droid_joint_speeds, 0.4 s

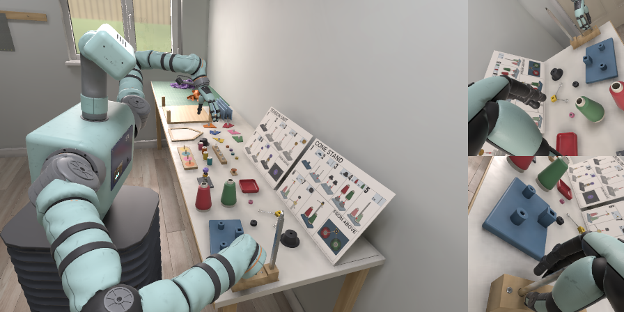R joints 58 70 -63 105 119 -52 -30, 465 -186 69, 1 6 -100, 23 97 6, 20, tips 12 23 104, 20 55 105, 6 56 105. L joints 75 130 -53 129 156 -66 -9, 332 329 336, 0 0 -100, -70 72 0, 81, tips 13 10 103, 18 -89 104, 3 -90 105. Torso joints 236. Base. Camera 376 -724 701, 7 89 -46, 100 -3 8

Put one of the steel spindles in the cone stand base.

[0.00, 0.00, 0.00, 0.00, 0.00, 0.00, -0.01, 0.87, 0.000, 0.013, 0.000, 0.000, -0.013, 0.000, 0.000, -0.013, 0.000, 0.00, 0.00, 0.00, 0.00, 0.00, 0.00, 0.00, 0.00, 0.000, 0.000, 0.000, 0.000, 0.000, 0.000, 0.000, 0.000, 0.000, 0.000, 0.000, 0.000, 0.000]
